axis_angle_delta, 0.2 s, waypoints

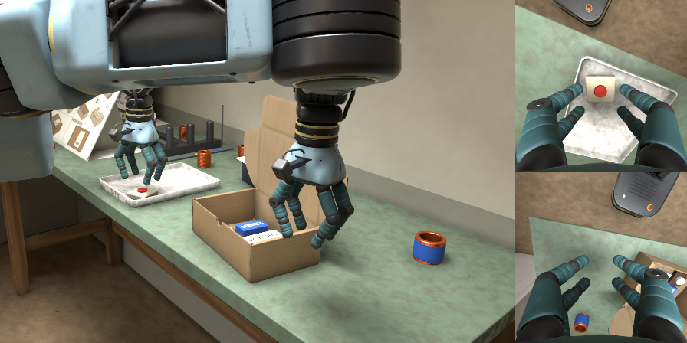R 438 -210 146, 0 0 -100, -34 94 0, 32, tips 19 -24 131, 19 24 131, -19 24 131, -19 -24 131. L 383 357 63, 0 0 -100, -49 87 0, 49, tips 18 32 131, 19 -32 131, -19 -33 131, -19 32 131. Base. Camera 12 -720 454, 52 79 -32, 84 -53 4

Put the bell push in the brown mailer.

right position: 0.0 0.0 0.0; gripper: 3.2; thumb: 0.0 0.0 0.0; index: 0.0 0.0 0.0; middle: 0.0 0.0 0.0; ring: 0.0 0.0 0.0
left position: 0.0 0.0 -0.1; gripper: 4.9; thumb: 0.0 0.0 0.0; index: 0.0 0.0 0.0; middle: 0.0 0.0 0.0; ring: 0.0 0.0 0.0
